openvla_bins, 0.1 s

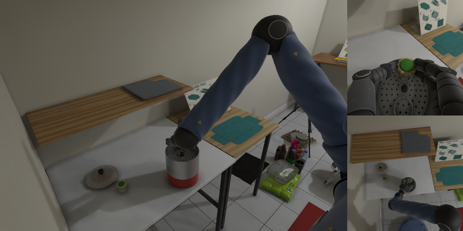R 38 133 1058, -1 18 98, 100 -6 2, 41, tips 0 -32 176, 15 31 177, -15 33 178. Base. Camera 851, -3 -87 -49

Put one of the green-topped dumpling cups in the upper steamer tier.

128 136 132 128 128 128 45 128 128 128 128 128 128 128 128 128 128 128 128
